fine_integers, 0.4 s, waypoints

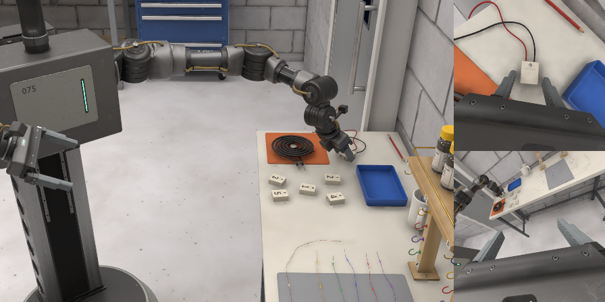R 423 -82 300, 28 82 -50, 83 -47 -31, 110. L 442 796 23, 4 58 -82, 100 -7 1, 54. Camera 1443 -380 952, -69 49 -52, 58 82 0
42281,-8219,30034,-20224,-9455,-8997,11000,44188,79569,2258,-19378,-18189,-6209,5414

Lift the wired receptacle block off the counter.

42277,-8228,30042,-20229,-9451,-8998,11000,44312,79727,1658,-19450,-18134,-6115,5414
